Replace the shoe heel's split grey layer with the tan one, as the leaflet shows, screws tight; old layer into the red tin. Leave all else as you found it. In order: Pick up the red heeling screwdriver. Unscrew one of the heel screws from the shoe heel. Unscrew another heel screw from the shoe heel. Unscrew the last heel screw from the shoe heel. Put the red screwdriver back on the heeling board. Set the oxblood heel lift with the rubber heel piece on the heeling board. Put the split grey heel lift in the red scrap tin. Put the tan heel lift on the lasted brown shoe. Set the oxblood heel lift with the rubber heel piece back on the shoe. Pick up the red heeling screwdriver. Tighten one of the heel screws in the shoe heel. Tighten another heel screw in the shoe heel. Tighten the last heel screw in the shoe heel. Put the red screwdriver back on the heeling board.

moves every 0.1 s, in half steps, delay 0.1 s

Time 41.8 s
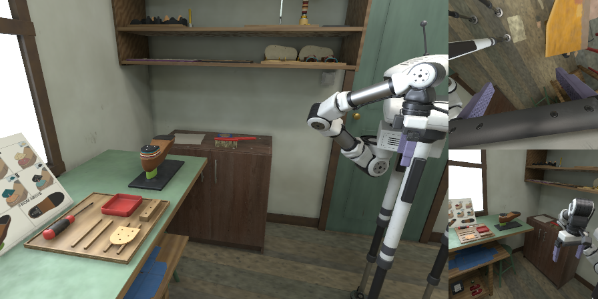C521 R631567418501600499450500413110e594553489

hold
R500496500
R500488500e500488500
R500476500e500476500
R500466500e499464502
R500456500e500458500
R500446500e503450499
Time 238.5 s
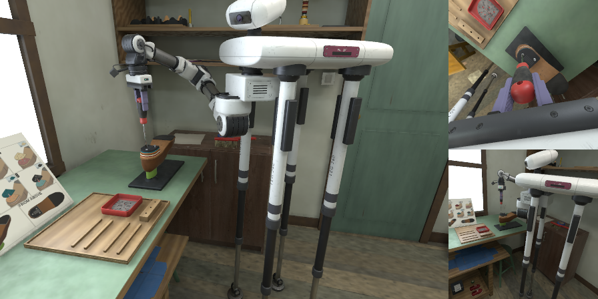C521 R420549491502600502421500562032e471523557

R497498501498372499500e502500501
R498500499500372500500e500502500
R499500497500370500500e502500501
R499500497501370498500e504498502
R499500497501372498500e504500502
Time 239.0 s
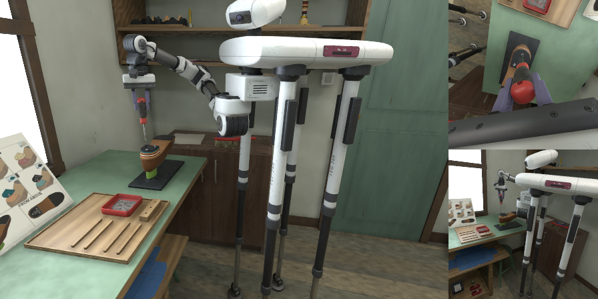C521 R420549491499600503410500456032e471522557

R499500497498372499500e503506503
R499500497498372499500e505504504
R501500498498370499500e503506503
R503500499501378498500e498508504
R501498498500420500500e497506501
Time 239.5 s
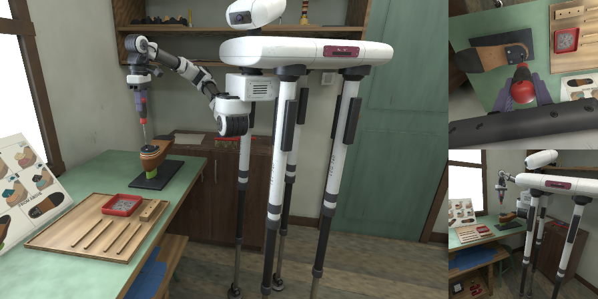C521 R420549490497600500500500400032e472523557

hold
R500500500500494500500
hold
hold
R500502500
R500506500
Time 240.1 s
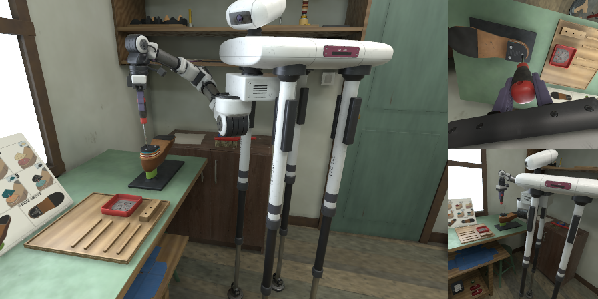C521 R420549490497600499525500403032e471524558

R500514500
R500516500500504500500
R499512502500526500500
R499506502500548500500
R499506502500562500500
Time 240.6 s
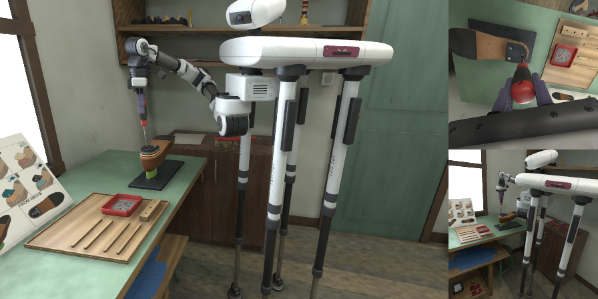C521 R420551490497600499519500402032e472525558

R499506502502564501500e512480497
R500506500502566501500e501494498
R499504502501566498500e496500498
R499504502500566500500e498500499
R499504502500564500500e496502498
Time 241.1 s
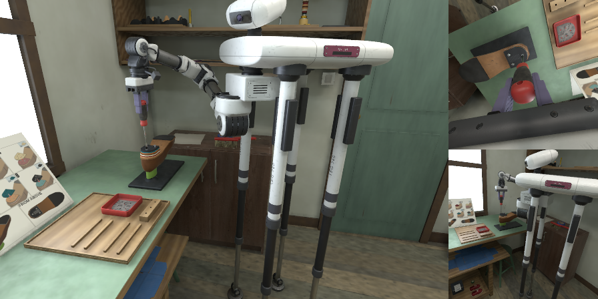C521 R420551490497600501465500406032e474521557

R500504500500564500500e494506499
R499504502500566500500e496502498
R500504500500566500500e498500499
R502504501500566500500e500498500
R502504501500564500500e498500499
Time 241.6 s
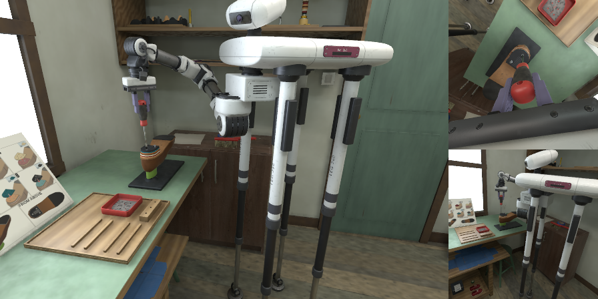C521 R420551491498600502420500439032e474521557

R500504500500566500500e496504500
R500504500500566500500e493508501
R500504500500566500500e497504501
R502504501500564500500e499504502
R502504501500564500500e502500501
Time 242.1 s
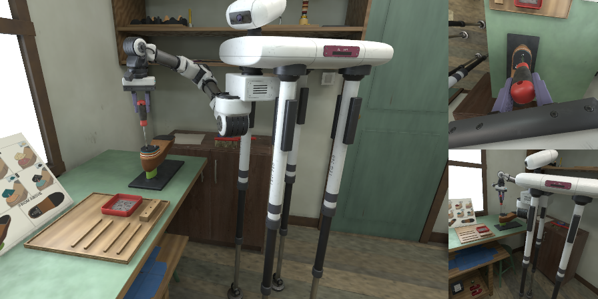C521 R420551491500600503400500491032e473521557

R500504500500566500500e500500500
R500504500500566500500e497504501
R500504500500566500500e499504502
R500504500500566500500e499504502
R500504500500566500500e504500502
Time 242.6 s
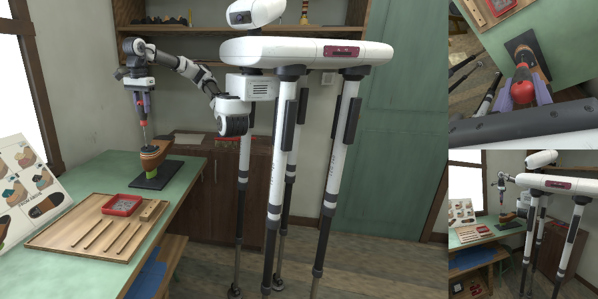C521 R420551491502600503411500545032e473521557

R500504500500564500500e502500501
R500504500500564500500e505498502
R501504498499566502500e503502503
R501504498499566502500e505502502
R501504498500564500500e501504503
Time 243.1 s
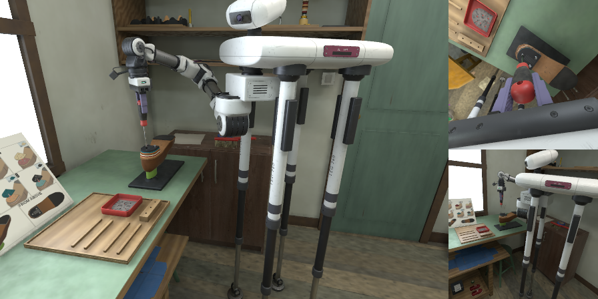C521 R421551491503600501448501585032e473521557

R500504500500550500500
R500500500500486500500e500498500
hold
hold
hold
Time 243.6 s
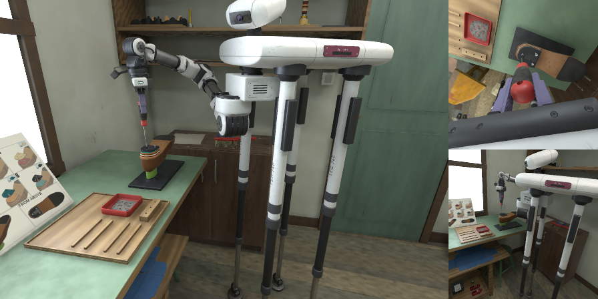C521 R421551491503600501461500592032e474521557

hold
R498504499500518500500e496508500
R498506499500534500500
R498508499500538500500e497506501
R500508500500532500500e501504503
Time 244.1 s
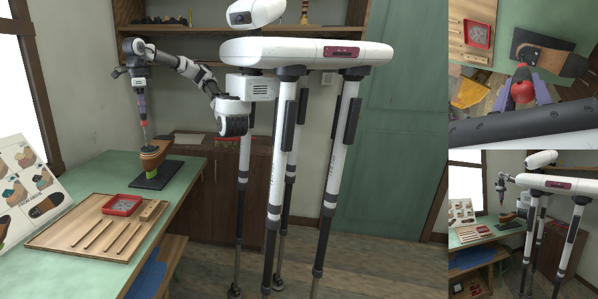C521 R421551491503600500475500597032e473521557

R498508499500522500500e499504502
hold
hold
hold
R500506500500506500500
R500506500500508500500
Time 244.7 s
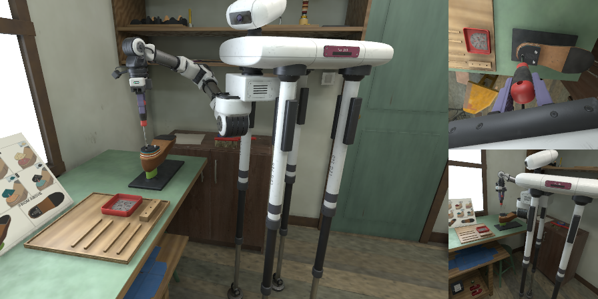C521 R421551491504600500486501599032e473521557

R500506500500510500500
R499506502500510500500
hold
hold
hold
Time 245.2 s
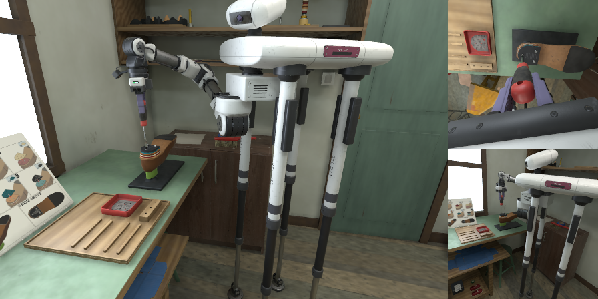C521 R421551491503600499489501599032e474521557

R498504499502480501500
R498500499502460501500
R498492499500466500500
R499484502498478499500
R500478504498450499500e497496497
